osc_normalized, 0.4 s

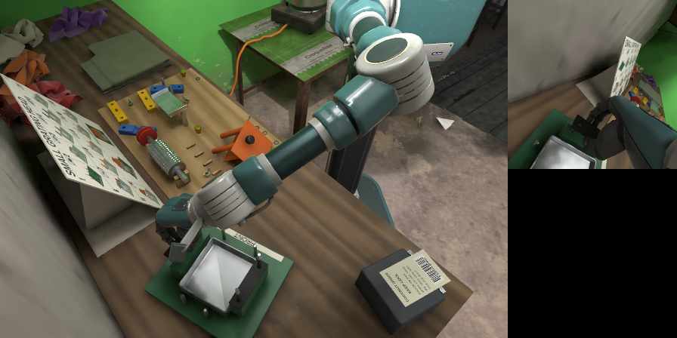R 483 -569 918, 3 -5 -100, -56 -83 3, 23, tips 15 28 124, 23 66 125, 7 65 125, -10 42 56, -22 42 51. Base. Camera 837 -439 1556, -64 4 -77, 8 100 -2

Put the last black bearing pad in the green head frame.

[0.004, 0.001, -0.033, 0.028, 0.035, 0.003, 0.84, 0.000, 0.000, 0.000, 0.000, 0.000, 0.000, 0.000, 0.000, 0.000, 0.000, 0.000, 0.000, 0.000, 0.000, 0.000, 0.000, 0.000, 0.000]
